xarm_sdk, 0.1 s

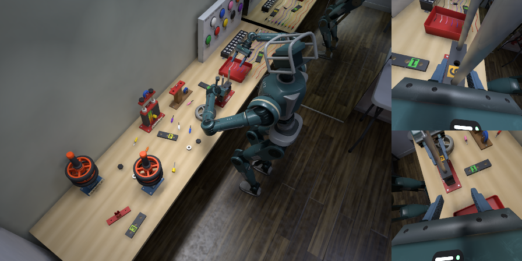R 439 -258 200, 14 66 -74, 98 -21 0, 66. L 430 -61 117, -1 -85 -52, -100 1 1, 44. Base. Camera -155 1219 1521, 32 -49 -81, -85 -53 -1
right.set_servo_cartesian([439.3, -258.2, 200.5, 179.6, -42.6, 78.3])
right.set_gripper_position(509)
left.set_servo_cartesian([430.2, -60.5, 116.7, 179.1, -58.7, -89.7])
left.set_gripper_position(340)
base.move(0.0, 0.0, 0.0)

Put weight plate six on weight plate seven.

right.set_servo_cartesian([439.1, -258.2, 200.6, 179.6, -42.6, 78.3])
left.set_servo_cartesian([429.6, -59.7, 104.6, 179.1, -58.8, -89.7])
left.set_gripper_position(263)
base.move(-0.1, -0.2, 0.0)
